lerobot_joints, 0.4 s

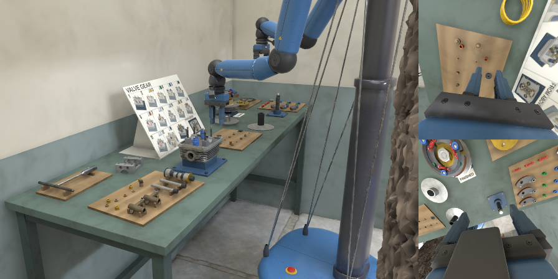R joints 20 28 81 0 -108 -20, 562 -394 265, 0 0 -100, 0 -100 0, 94. L joints -8 5 82 0 -87 -71, 457 167 91, -1 1 -100, 98 20 0, 31. Torso joints 845. Base. Camera -434 1403 484, 57 -76 -30, -80 -60 0
{"right_j1.pos": 20.2, "right_j2.pos": 27.6, "right_j3.pos": 80.6, "right_j4.pos": -0.1, "right_j5.pos": -108.1, "right_j6.pos": -20.2, "right_grip.pos": 100, "left_j1.pos": -7.6, "left_j2.pos": 4.7, "left_j3.pos": 81.8, "left_j4.pos": -0.5, "left_j5.pos": -86.9, "left_j6.pos": -70.9, "left_grip.pos": 33, "t1.pos": 845.0, "forward.pos": 0.0, "left.pos": 0.0, "turn_left.pos": 0.0}

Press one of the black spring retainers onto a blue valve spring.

{"right_j1.pos": 20.2, "right_j2.pos": 27.5, "right_j3.pos": 80.7, "right_j4.pos": 0.0, "right_j5.pos": -108.2, "right_j6.pos": -20.2, "right_grip.pos": 100, "left_j1.pos": -12.7, "left_j2.pos": 10.8, "left_j3.pos": 65.6, "left_j4.pos": -0.1, "left_j5.pos": -76.5, "left_j6.pos": -65.8, "left_grip.pos": 32, "t1.pos": 845.0, "forward.pos": -0.1, "left.pos": 0.1, "turn_left.pos": 0.0}
